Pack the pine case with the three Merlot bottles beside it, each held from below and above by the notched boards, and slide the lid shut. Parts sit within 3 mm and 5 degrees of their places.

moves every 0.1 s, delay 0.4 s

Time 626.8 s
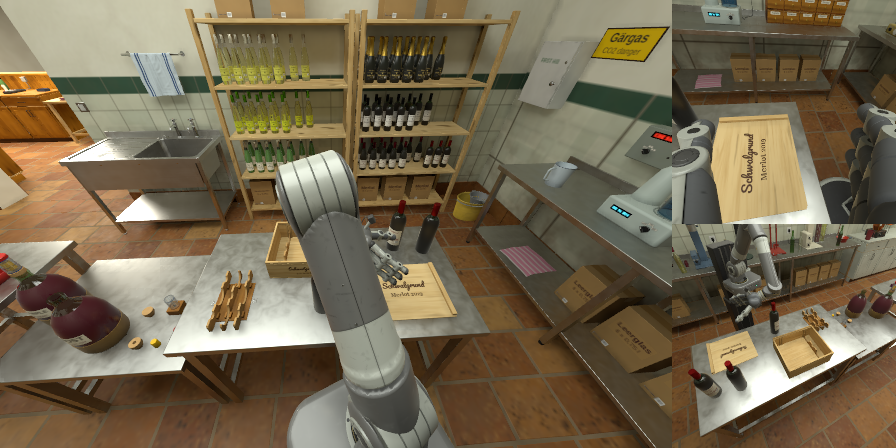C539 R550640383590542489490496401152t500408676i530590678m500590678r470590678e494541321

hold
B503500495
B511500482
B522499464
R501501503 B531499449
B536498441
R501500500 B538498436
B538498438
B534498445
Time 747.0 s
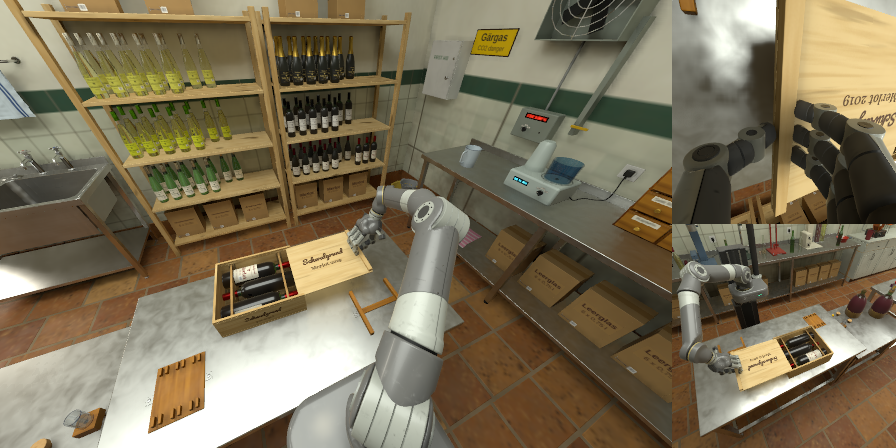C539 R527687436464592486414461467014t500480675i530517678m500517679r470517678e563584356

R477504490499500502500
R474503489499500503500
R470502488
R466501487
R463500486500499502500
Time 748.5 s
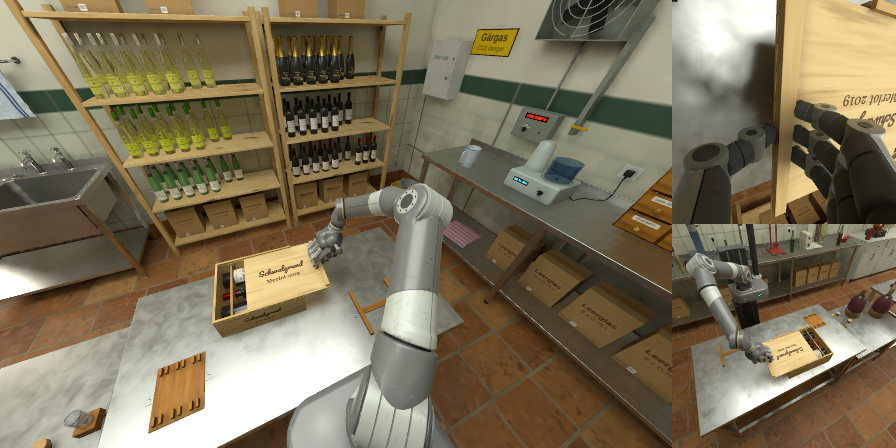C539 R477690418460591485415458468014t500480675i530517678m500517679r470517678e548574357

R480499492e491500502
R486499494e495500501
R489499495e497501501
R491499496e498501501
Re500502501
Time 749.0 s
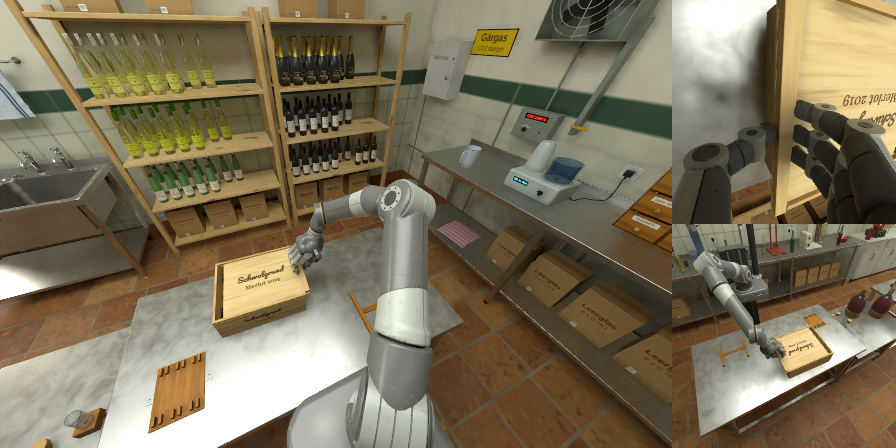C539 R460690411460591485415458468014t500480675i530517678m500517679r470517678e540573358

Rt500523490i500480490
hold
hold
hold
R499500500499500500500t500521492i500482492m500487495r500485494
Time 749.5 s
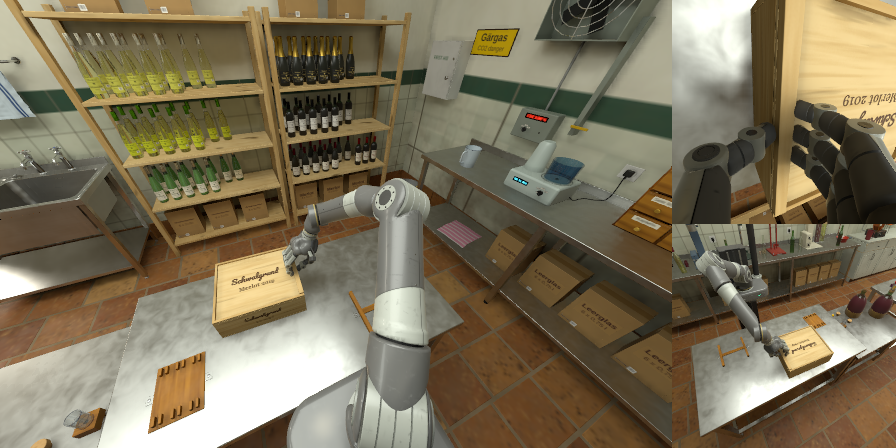C539 R456690410460591485415458468014t500480675i530517678m500517679r470517678e538572358

Rt500510497i500492497m500494498r500493498
R499499500500500501500t500499500i500501500m500501500r500501500
R500499499t500498500i500502500m500502500r500502500
Rt500498500i500503500m500503500r500503500
Rt500497500i500504500m500504500r500504500
Rt500494500i500507500m500508500r500508500
Rt500493500
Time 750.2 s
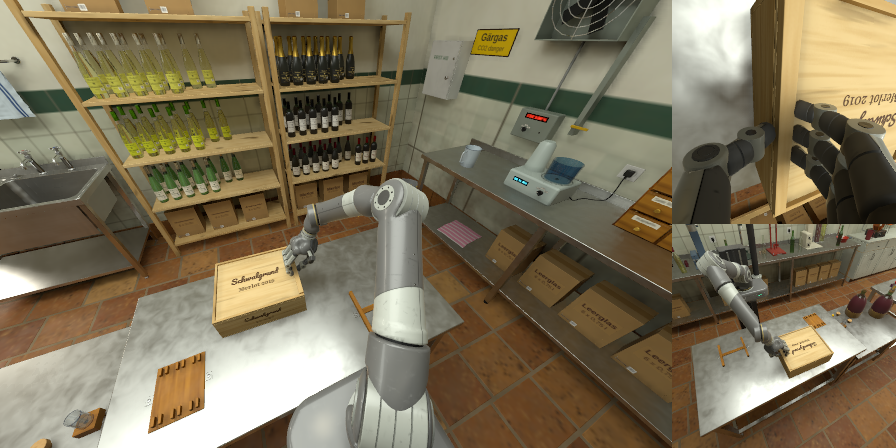C539 R456690410461591485415458468017t500478676i530518678m500518679r470518679e537572358

Rt500495500
Rt500499500i500502500
Rt500501500
hold
hold
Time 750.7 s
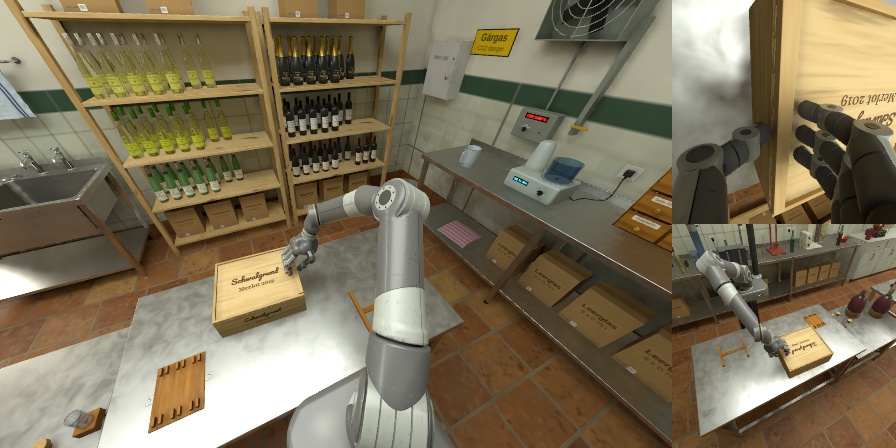C539 R456690410460590485415457468032t500471676i530525678m500526679r470526679e538572358

R500487500
R500473500
R501463498
R502458496t500497500i500504500m500503500r500503500
R505453491t500488500i500512500m500512500r500512500
R507450486t500480500i500520500m500520500r500520500
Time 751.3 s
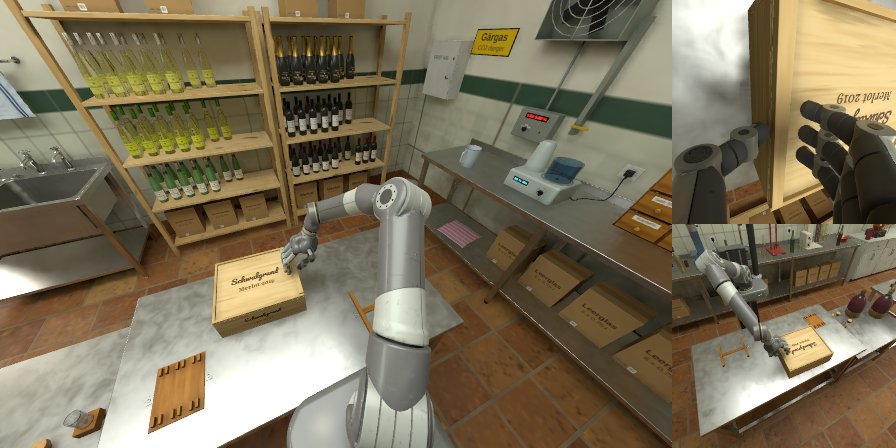C539 R456686410460590485415457468033t500471676i530526678m500527679r470527679e538571357

R509452483t500479500i500520500m500520500r500520500
R509458481m500514499r500514499
R508468484
R506477488
R503488494
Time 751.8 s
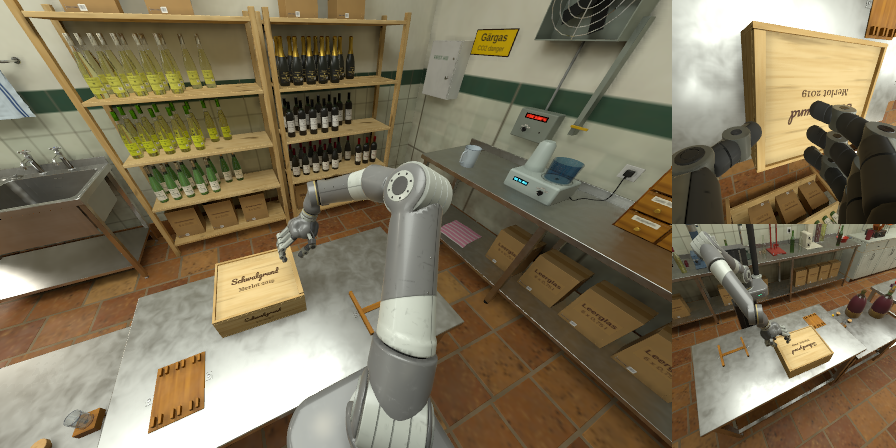C539 R459658404460591486415458468065t500455676i530544678m500544679r470544679e541553343

hold
hold
hold
hold
hold
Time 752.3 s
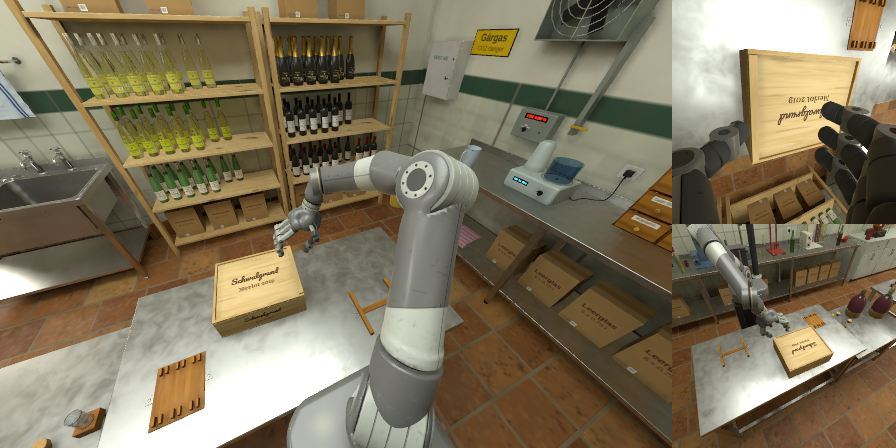C539 R462647399460591485415457468080t500447676i530550678m500551678r470551678e542546335

hold
hold
hold
R500499500
hold
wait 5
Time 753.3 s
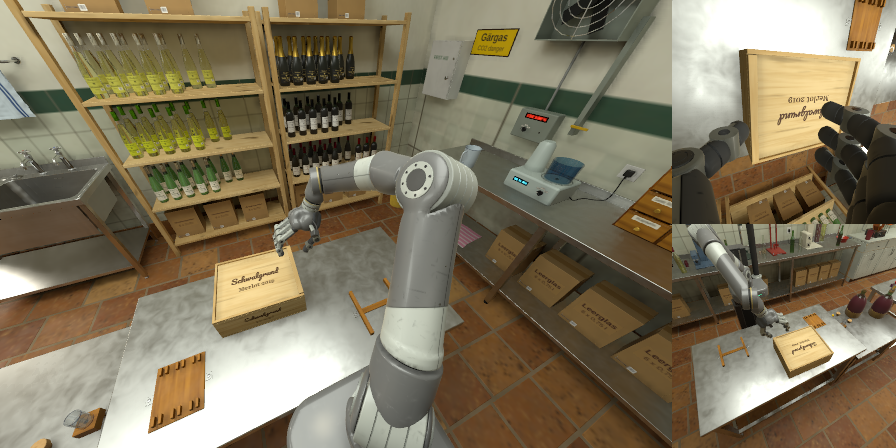C539 R462647399460590485415457468080t500447676i530550678m500551678r470551678e542546335

hold
hold
hold
hold
hold
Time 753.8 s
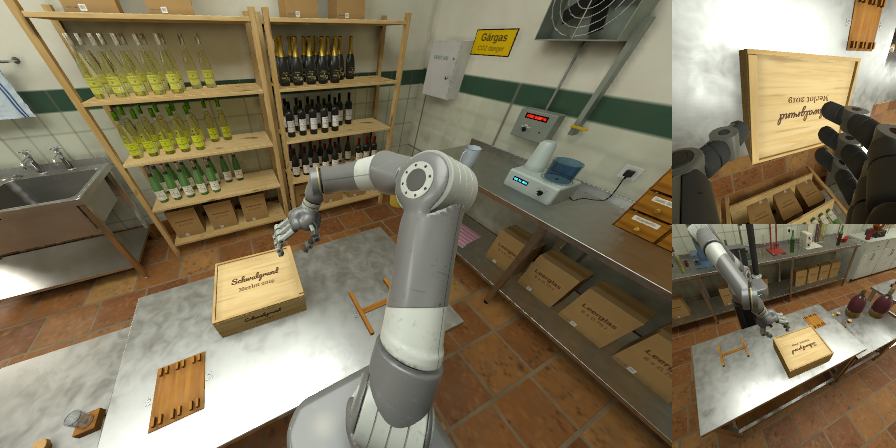C539 R462647399460590485415457468080t500447676i530550678m500551678r470551678e542546335

done
